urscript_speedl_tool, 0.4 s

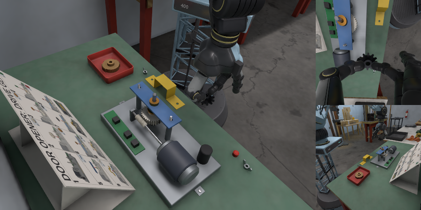R 165 473 460, 1 100 -1, 79 0 62, 16, tips 0 -22 158, 30 95 176, 0 18 161, -30 95 176. Camera 676, 5 75 66, 100 -7 0

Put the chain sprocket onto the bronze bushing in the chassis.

speedl(in_tool([0.173, -0.137, -0.002, 0.02, 0.01, 0.00]), a=5)
rq_move(253)
set_thumb([0.000, 0.000, 0.000])
set_index([0.000, 0.000, 0.000])
set_middle([0.000, 0.000, 0.000])
set_ring([0.000, 0.000, 0.000])
